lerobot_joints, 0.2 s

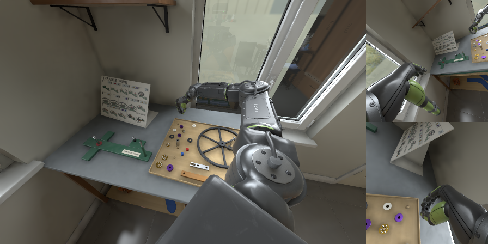R joints 90 73 -109 71 96 -35 -2, 532 -551 109, 0 -2 -100, 100 -4 0, 9, tips 15 32 124, 24 54 125, 6 59 125, -10 43 56, -22 42 51. L joints 116 84 -32 130 -54 102 -142, 206 270 500, 24 -11 -97, -87 43 -26, 96, tips 15 12 123, 21 -106 124, 4 -106 125, -13 -107 122, -28 -104 102. Torso joints 400. Base. Head -48 42. Camera 77 -63 616, 50 -55 -67, -74 -67 0
{"right_j1.pos": 90.3, "right_j2.pos": 73.4, "right_j3.pos": -109.3, "right_j4.pos": 70.6, "right_j5.pos": 96.4, "right_j6.pos": -35.0, "right_j7.pos": -2.0, "right_grip.pos": 9, "right_thumb_x.pos": 15.3, "right_thumb_y.pos": 32.2, "right_thumb_z.pos": 124.0, "right_index_x.pos": 24.3, "right_index_y.pos": 53.8, "right_index_z.pos": 125.2, "right_middle_x.pos": 6.2, "right_middle_y.pos": 58.6, "right_middle_z.pos": 124.6, "right_ring_x.pos": -10.2, "right_ring_y.pos": 42.6, "right_ring_z.pos": 55.6, "right_little_x.pos": -22.0, "right_little_y.pos": 41.8, "right_little_z.pos": 50.7, "left_j1.pos": 116.3, "left_j2.pos": 84.4, "left_j3.pos": -31.5, "left_j4.pos": 129.9, "left_j5.pos": -53.9, "left_j6.pos": 102.2, "left_j7.pos": -142.4, "left_grip.pos": 100, "left_thumb_x.pos": 15.0, "left_thumb_y.pos": 12.0, "left_thumb_z.pos": 123.1, "left_index_x.pos": 21.1, "left_index_y.pos": -105.7, "left_index_z.pos": 124.2, "left_middle_x.pos": 4.0, "left_middle_y.pos": -106.2, "left_middle_z.pos": 125.3, "left_ring_x.pos": -12.6, "left_ring_y.pos": -106.9, "left_ring_z.pos": 121.5, "left_little_x.pos": -28.2, "left_little_y.pos": -104.4, "left_little_z.pos": 102.2, "t1.pos": 400.4, "forward.pos": 0.0, "left.pos": 0.0, "turn_left.pos": 0.0, "pan.pos": -47.9, "tilt.pos": 42.0}

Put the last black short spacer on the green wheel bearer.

{"right_j1.pos": 90.3, "right_j2.pos": 73.4, "right_j3.pos": -109.3, "right_j4.pos": 70.5, "right_j5.pos": 96.5, "right_j6.pos": -35.0, "right_j7.pos": -2.1, "right_grip.pos": 0, "right_thumb_x.pos": 16.4, "right_thumb_y.pos": 41.8, "right_thumb_z.pos": 121.5, "right_index_x.pos": 22.9, "right_index_y.pos": 48.7, "right_index_z.pos": 123.3, "right_middle_x.pos": 6.0, "right_middle_y.pos": 54.5, "right_middle_z.pos": 122.7, "right_ring_x.pos": -10.4, "right_ring_y.pos": 42.9, "right_ring_z.pos": 55.2, "right_little_x.pos": -21.4, "right_little_y.pos": 41.4, "right_little_z.pos": 51.0, "left_j1.pos": 116.3, "left_j2.pos": 84.4, "left_j3.pos": -31.5, "left_j4.pos": 129.8, "left_j5.pos": -53.9, "left_j6.pos": 102.2, "left_j7.pos": -142.4, "left_grip.pos": 100, "left_thumb_x.pos": 15.0, "left_thumb_y.pos": 12.0, "left_thumb_z.pos": 123.1, "left_index_x.pos": 21.1, "left_index_y.pos": -105.6, "left_index_z.pos": 124.2, "left_middle_x.pos": 4.0, "left_middle_y.pos": -106.2, "left_middle_z.pos": 125.3, "left_ring_x.pos": -12.6, "left_ring_y.pos": -106.9, "left_ring_z.pos": 121.5, "left_little_x.pos": -28.2, "left_little_y.pos": -104.4, "left_little_z.pos": 102.2, "t1.pos": 400.4, "forward.pos": 0.0, "left.pos": -0.1, "turn_left.pos": 0.0, "pan.pos": -47.9, "tilt.pos": 42.0}
